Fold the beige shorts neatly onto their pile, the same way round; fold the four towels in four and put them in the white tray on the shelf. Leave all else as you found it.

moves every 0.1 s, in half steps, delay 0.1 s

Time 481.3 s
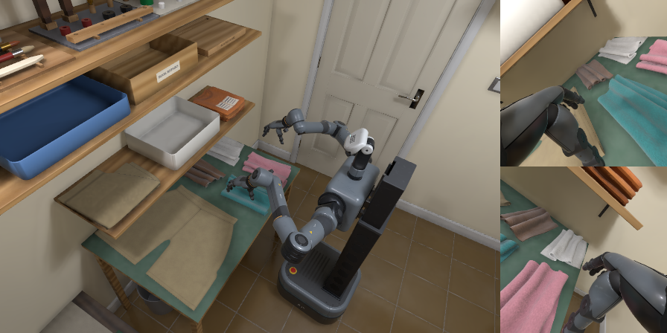C546 R553796596501600499419501558096t517487622i529606624m506607625r482607621e649788614 L510802498500600500581500442096t517513622i529394623m506393625r482393621e558756396

hold
L495480489501494501500
L484450471501486504500
L475430458503482506500
L472426455503482506500
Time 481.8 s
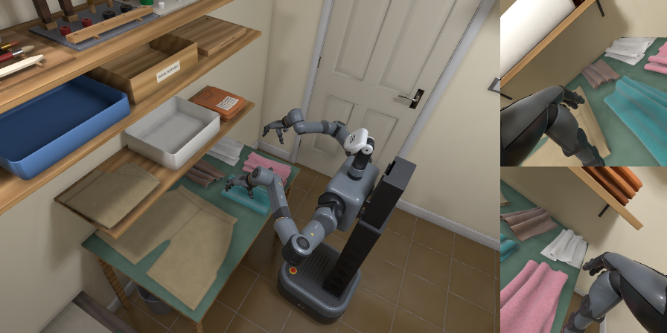C546 R553797596501600499419501558096t517487622i529606624m506607625r482607621e649788614 L507795494498600501585503447096t517513622i529394623m506393625r482393621e560757394

L472428455503480506500
L472428455501480507500
L470430454501480507500
L470430454503480506500
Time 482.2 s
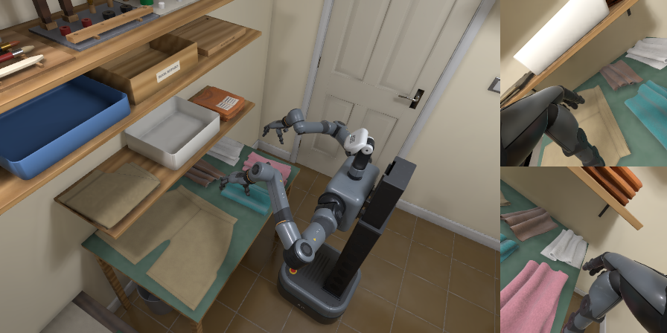C546 R553797596501600499419501558096t517487622i529606624m506607625r482607621e649788614 L501779484493600503591508460096t517513622i529394623m506393625r482393621e561761392

L468432454503482506500
L468434454500482506500
L466434452500480506500
L466436452500478506500
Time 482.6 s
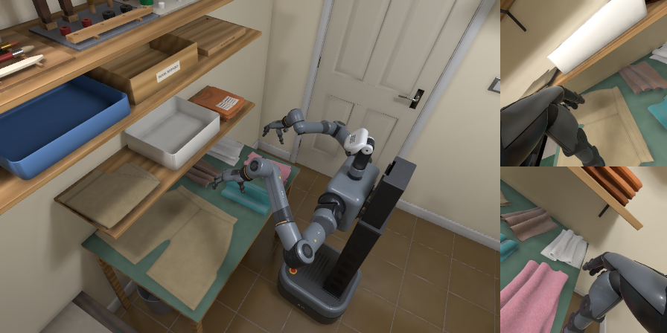C546 R553796596501600499419501558096t517487622i529606624m506607625r482607621e649788614 L494764473488599503596512474096t517513622i529394623m506393625r482393621e561761392

L466436452501478507500
L465438451498478507500
L462438451498478507500
L462438451498478507500
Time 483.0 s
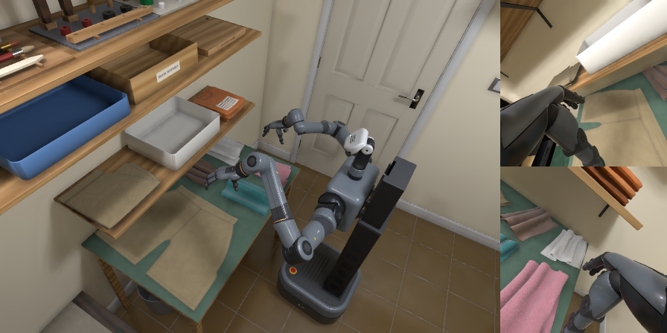C546 R553796596501600499419501558096t517487622i529606624m506607625r482607621e649788614 L486751462484599501598516490096t517513622i529394623m506393625r482393621e560758394

L462440451500478506500
L461440449498478507500
L461442449497478506500
L458442449497476506500
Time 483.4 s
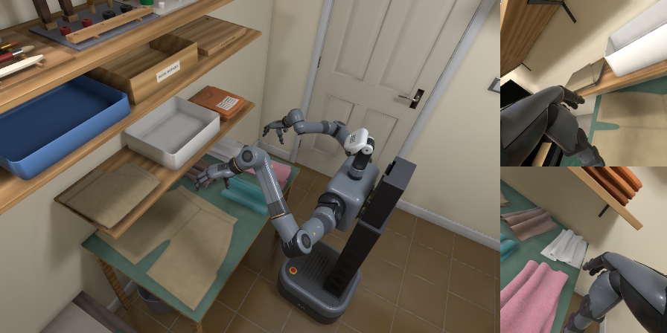C546 R553796596501600499419501558096t517487622i529606624m506607625r482607621e649788614 L478738451480598498598521506096t517513622i529394623m506393625r482393621e558752397

L458444449498478507500
L458444449498478507500
L455444446498478507500
L455444446498478507500e489468538
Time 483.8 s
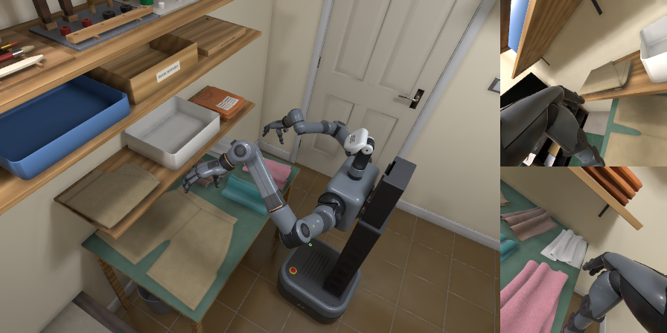C546 R553796596501600499419501558096t517487622i529606624m506607625r482607621e649788614 L469725440477597493595524522096t517513622i529394623m506393625r482393621e557745403

L455446446498476507500e486470543
L452450446498476507500
L451450447498478507500
L449450446498478507500
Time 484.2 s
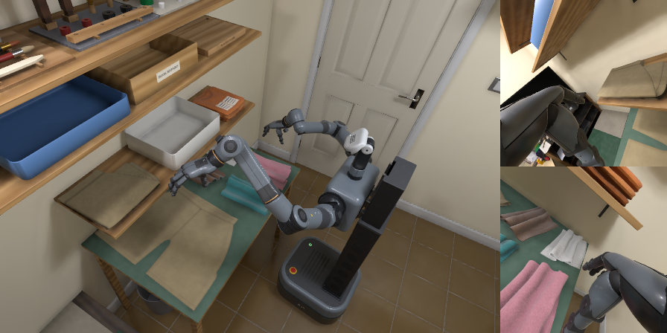C546 R553796596501600499419501558096t517487622i529606624m506607625r482607621e649788614 L459714428475596489588528538096t517513622i529394623m506393625r482393621e554737413

L462462459498484507500
L482482481
hold
hold
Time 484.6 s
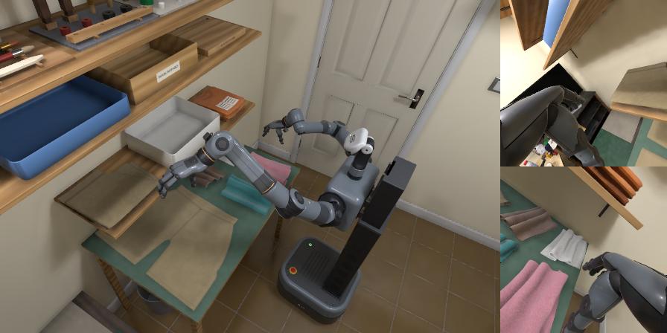C546 R553797596501600499419501558096t517487622i529606624m506607625r482607621e649788614 L453708421473595486584530545096t517513622i529394623m506393625r482393621e552731426

hold
hold
L502498496500498500500
L505500485499496501500
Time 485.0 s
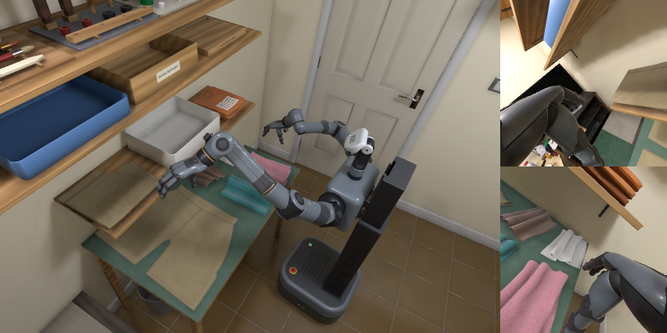C546 R553797596501600499419501558096t517487622i529606624m506607625r482607621e649788614 L452708421473595485584531545096t517513622i529394623m506393625r482393621e552731425

L509504472
L511512462497496500500e513508464
L513520455496494498500e516510458
L511534454497494497500e514518451
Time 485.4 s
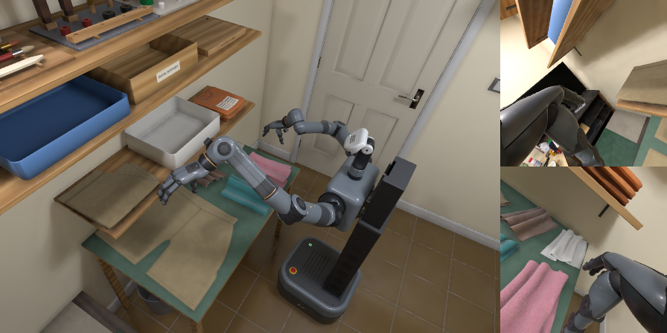C546 R553796596501600499419501558096t517487622i529606624m506607625r482607621e649788614 L454709414473595483582532547096t517513622i529394623m506393625r482393621e553733421

L509552456499496496500e513530444
L503574462500498492500e513540444
L498598474502502487500e509550445
L492622497502508484500e505562446
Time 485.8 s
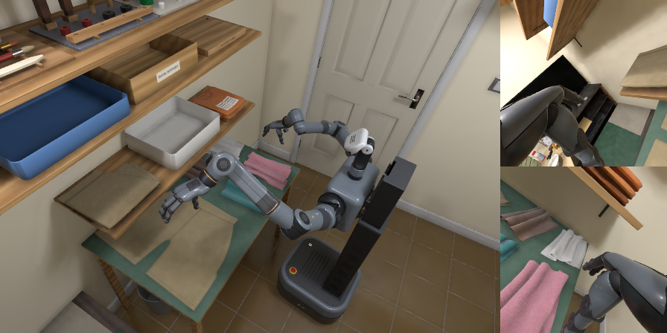C546 R553796596501600499419501558096t517487622i529606624m506607625r482607621e649788614 L456722405477596481582529549096t517513622i529394623m506393625r482393621e556739409

L489640527503512483500
L488654563506520480500e486578467
L494662602508526479500e480584478
L505658643509534480500e473584492
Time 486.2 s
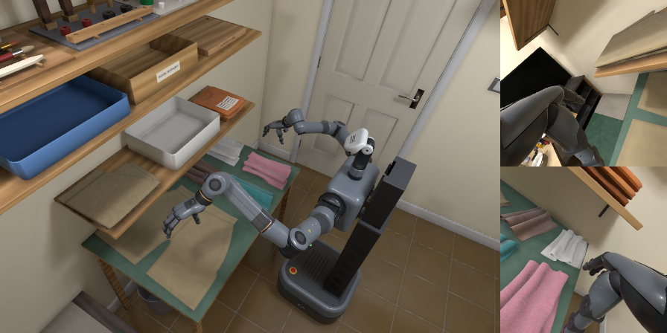C546 R553796596501600499419501558096t517487622i529606624m506607625r482607621e649788614 L454754414488598486590517539096t517513622i529394623m506393625r482393621e555754399

L522650676508540482500e466584507
L541630702508546485500e458586523
L563608720509552486500e451580538
L586586724509554489500e452568551
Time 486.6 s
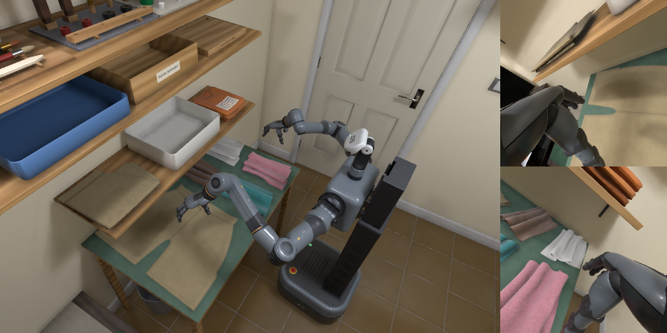C546 R553796596501600499419501558096t517487622i529606624m506607625r482607621e649788614 L460785454497600493599503510096t517513622i529394623m506393625r482393621e548772400

L607564714507554490500e456554555
L622546695506554495500e458544561
L629532670506550497500e464534558
L626518640507546499500e471524554
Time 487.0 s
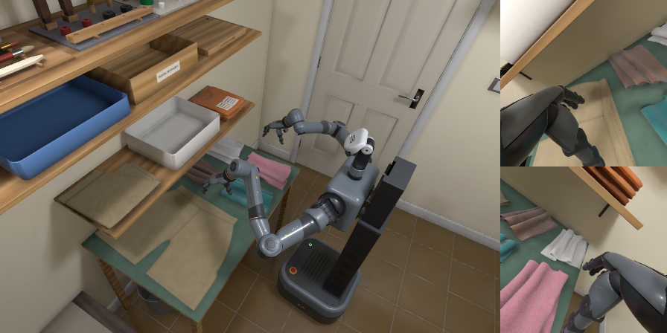C546 R553797596501600499419501558096t517487622i529606624m506607625r482607621e649788614 L484798499501600497595499470096t517513622i529394623m506393625r482393621e538784412

L617512610504540499500e476518550
L596506580504532499500e482510542
L573504555503522500500e488508528
L546502531503514500500e494504517
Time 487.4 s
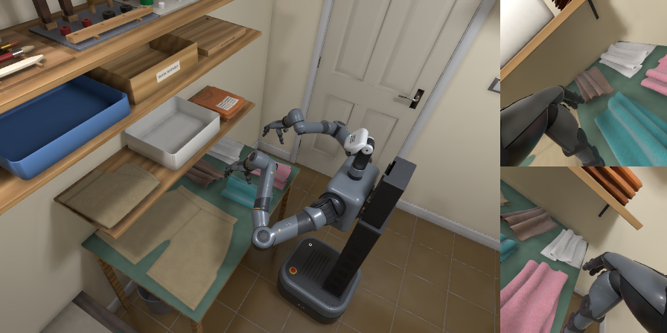C546 R553797596501600499419501558096t517487622i529606624m506607625r482607621e649788614 L507800522500600499584500445096t517513622i529394623m506393625r482393621e532788424

L519502512
L504500502501502499500
hold
L499500499
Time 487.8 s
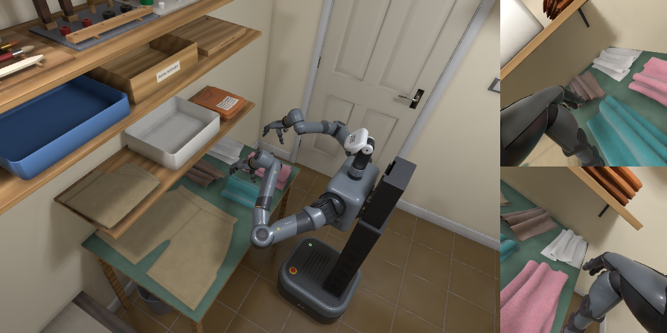C546 R553796596501600499419501558096t517487622i529606624m506607625r482607621e649788614 L512800525500600500581500442096t517513622i529394623m506393625r482393621e531788426

hold
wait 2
B500500496
B500500489
B500500480
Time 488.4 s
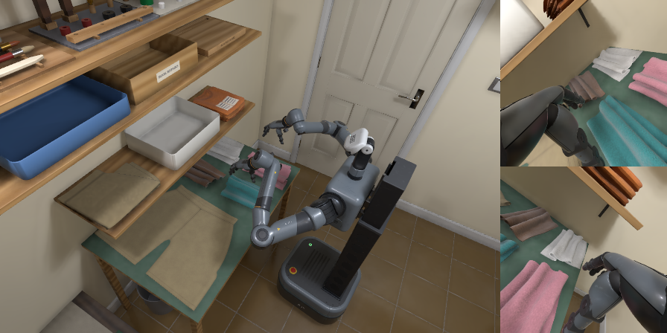C546 R554796596501600499419501558096t517487622i529606624m506607625r482607621e650788614 L512800525500600500581500441096t517513622i529394623m506393625r482393621e531789426

B500500472
R503500503 B500500466
L501500501 B500500460
B500500454
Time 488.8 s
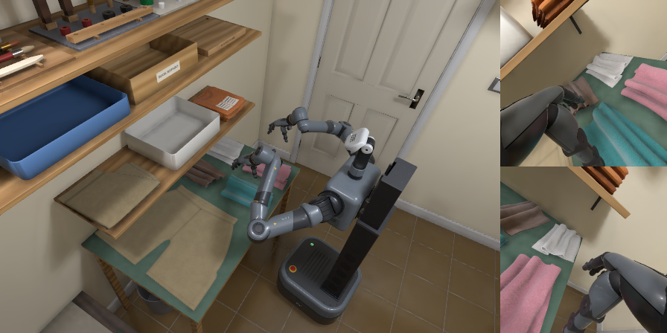C546 R562797603501600499423501564096t517487622i529606624m506607625r482607621e659788613 L515800535500600500576500436096t517513622i529394623m506393625r482393621e527789435

L501500501 B500500447
B500500441
R503500500 L501498501 B500500436
L501498501 B500500432
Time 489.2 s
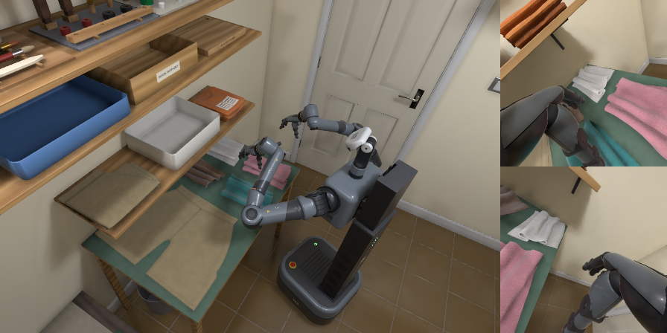C546 R581797615500600499434501575096t517487622i529606624m506607625r482607621e679788610 L524800554500600500566500425096t517513622i529394623m506393625r482393621e521789454

B500500428
B500500424
B500500420
R503500500 B500500417
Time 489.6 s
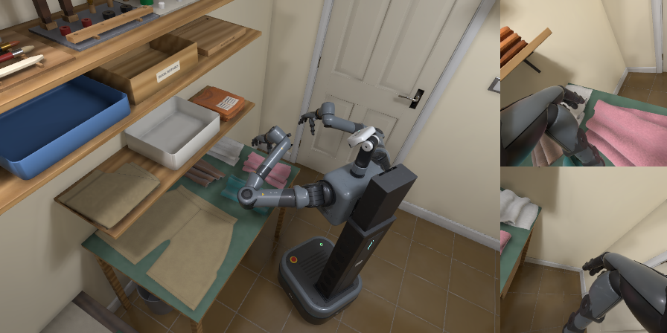C546 R610797626500600499452501588096t517487622i529606624m506607625r482607621e704788600 L541800579500600500548500412096t517513622i529394623m506393625r482393621e517789482

L503500500 B500500416
B500500414
B500500414
B500500414
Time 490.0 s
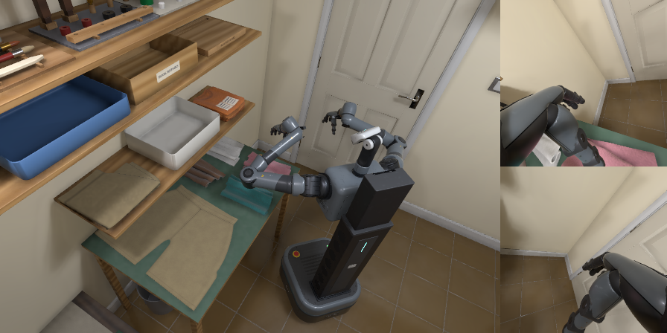C546 R646797630500600499475501597096t517487622i529606623m506607625r482607621e731788582 L568800602500600500525500403096t517513622i529394623m506393625r482393621e520789514

B500500415
B500500417
B500500419
B500500421
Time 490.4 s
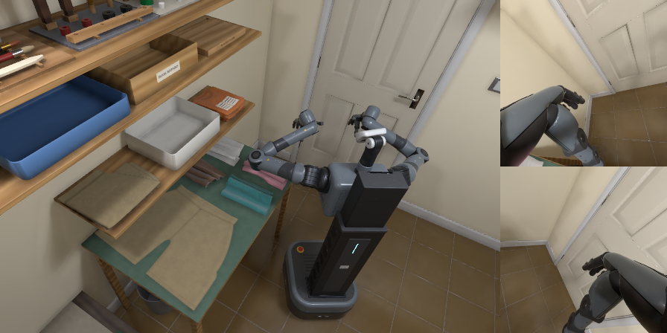C546 R683797626500600499500501600096t517487622i529606623m506607625r482607621e753788558 L600800618500600500500500400096t517513622i529394623m506393625r482393621e531789545

B500500424
B500500429
B500500434
R497498500 L497500500 B500500438
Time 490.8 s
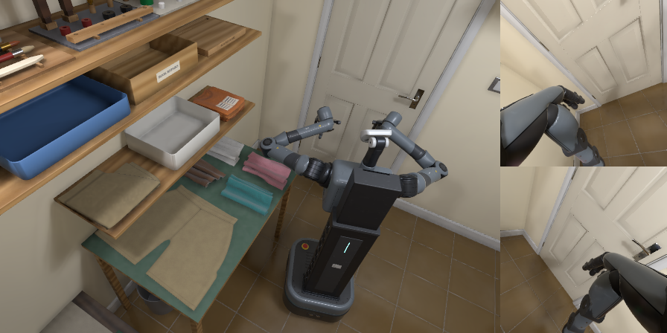C546 R713797614499600499522501597096t517487622i529606624m506607625r482607621e766788532 L631800625500600500478500403096t517513622i529394623m506393625r482393621e547789570

B500500444
B500500450
R499500501 B500500457
B500500463
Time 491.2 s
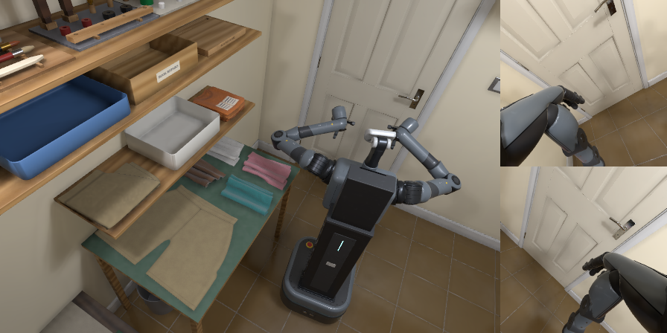C546 R734796601499600499539501592096t517487622i529606624m506607625r482607621e772788511 L655800626500600500461500408096t517513622i529394623m506393625r482393621e563789585

L497500500 B500500470
B500500477
B500500485
R499500501 L497498500 B500500492
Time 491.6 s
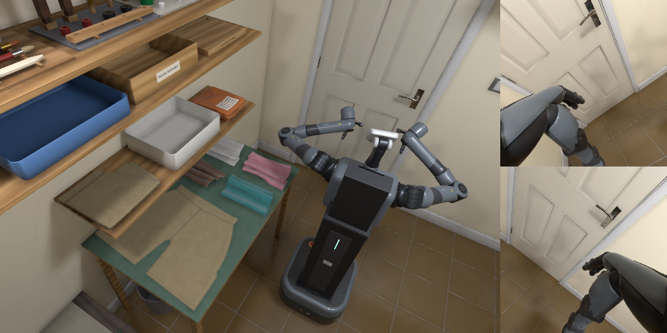C546 R745796593499600499547501588096t517487622i529606624m506607625r482607621e774788500 L668800625500600500453500412096t517513622i529394623m506393625r482393621e573789593

B498500498
L499500501 B494500500
B487500501
B479500501
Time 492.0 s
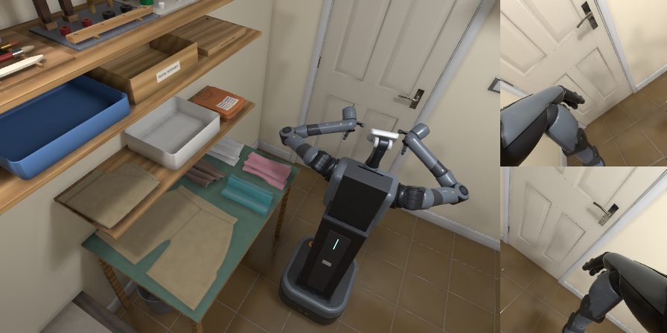C546 R746797591499600499549501587096t517487622i529606623m506607625r482607621e774788497 L669800624500600500451500413096t517513622i529394623m506393625r482393621e574789593

B471500501
R496496496 B465500500
B458500500
B452500500
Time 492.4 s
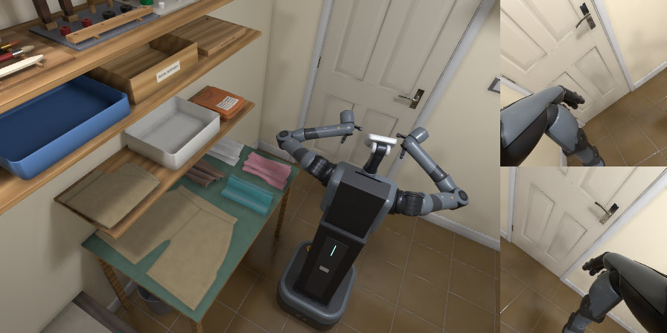C546 R740797581499600499548501587096t517487622i529606623m506607625r482607621e768788487 L664800614500600500452500413096t517513622i529394623m506393625r482393621e568789583

B447500500
B443500500
B439500500
B434500500
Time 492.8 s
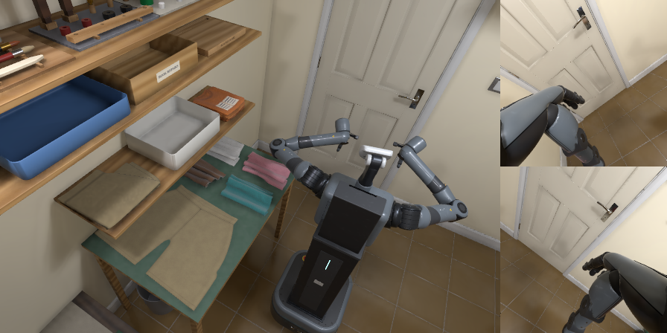C546 R729796561499600499548501587096t517487622i529606623m506607625r482607621e757788468 L653800594500600500452500413096t517513622i529394623m506393625r482393621e557789563

B431500500
B429500500
B428500500
B427500500
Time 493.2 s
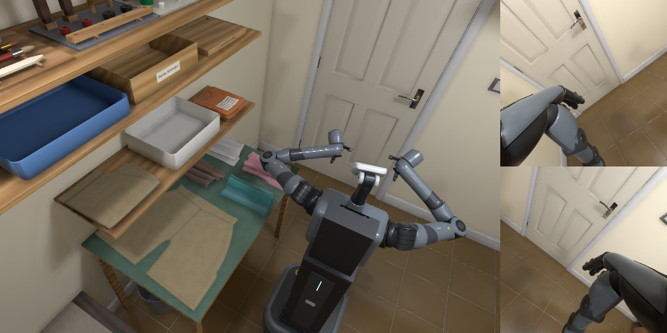C546 R714796535499600499548501587096t517487622i529606623m506607625r482607621e743788442 L638800568500600500452500413096t517513622i529394623m506393625r482393621e543789537

B427500500
B428500500
B430500500
B432500500
